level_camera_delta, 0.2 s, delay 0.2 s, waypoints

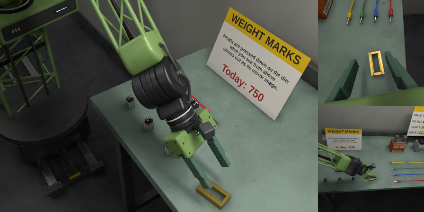R 127 677 451, 52 74 -43, -63 -1 -77, 62. Base. Camera 752, 0 71 70, 100 0 0

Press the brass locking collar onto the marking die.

R504534488501496500500 B501500500
